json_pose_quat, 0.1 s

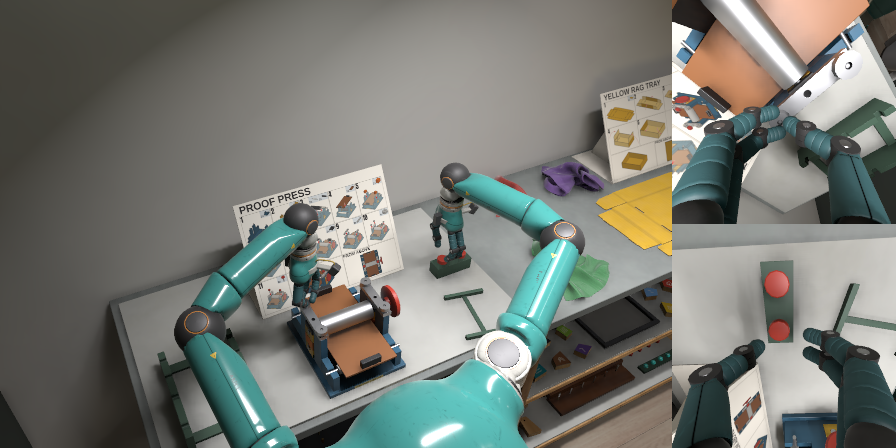R 504 -469 100, 1 0 -100, -99 11 -1, 42, tips 0 -30 146, 12 29 147, -12 29 147. L 486 -27 167, -1 0 -100, -61 79 0, 0, tips 0 8 142, 12 -13 145, -12 -5 141. Base. Camera -372 443 1177, 65 -42 -63, -54 -84 0
{"right": {"position": [0.504, -0.469, 0.100], "rotation": [0.002, -0.668, 0.744, -0.003], "gripper": 0.042, "thumb": [0.000, -0.030, 0.146], "index": [0.012, 0.029, 0.147], "middle": [-0.012, 0.029, 0.147]}, "left": {"position": [0.486, -0.027, 0.167], "rotation": [0.004, 0.322, -0.947, 0.000], "gripper": 0.000, "thumb": [0.000, 0.008, 0.142], "index": [0.012, -0.013, 0.145], "middle": [-0.012, -0.005, 0.141]}, "base": [0.000, 0.000, 0.000]}

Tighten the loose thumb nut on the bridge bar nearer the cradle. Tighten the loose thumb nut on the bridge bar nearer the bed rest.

{"right": {"position": [0.505, -0.469, 0.100], "rotation": [0.001, -0.668, 0.744, -0.003]}, "left": {"position": [0.490, -0.025, 0.164], "rotation": [0.003, 0.319, -0.948, -0.001], "gripper": 0.032, "thumb": [0.000, 0.026, 0.146], "index": [0.012, -0.025, 0.147], "middle": [-0.012, -0.025, 0.147]}}
